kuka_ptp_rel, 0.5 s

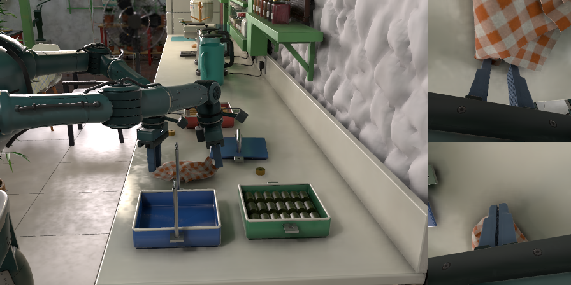R joints 87 -8 -97 38 -91 73 -123, 612 55 47, 18 8 -98, -16 -98 -11, 1. L joints 87 39 -100 103 -95 79 -145, 446 149 14, 0 0 -100, -50 -86 0, 24. Torso joints 507. Base. Camera 329 -1102 534, 21 92 -34, 97 -23 0

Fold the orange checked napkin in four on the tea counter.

R: PTP_REL {A1 -0.01, A2 -0.03, A3 0.01, A4 -0.08, A5 0.01, A6 0.01, A7 -0.05}
R: GRIP(0.0)
L: PTP_REL {A1 -0.03, A2 -0.06, A3 -0.05, A4 -0.06, A5 -0.08, A6 -0.02, A7 0.02}
L: GRIP(0.0)
